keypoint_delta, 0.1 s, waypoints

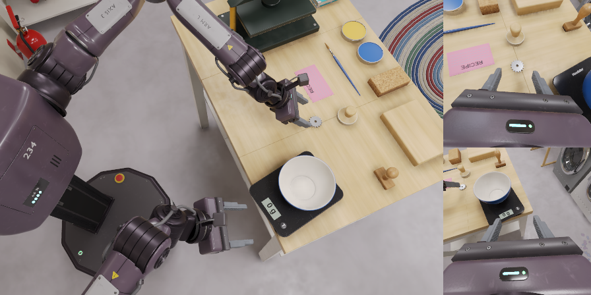R 23 776 119, 73 67 12, 16 0 -99, 69. L 212 872 456, 68 73 1, 2 0 -100, 66. Camera 935, -3 93 37, 100 4 0

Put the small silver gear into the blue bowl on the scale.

R500501500500499501501499501 L516514500499501500500501500
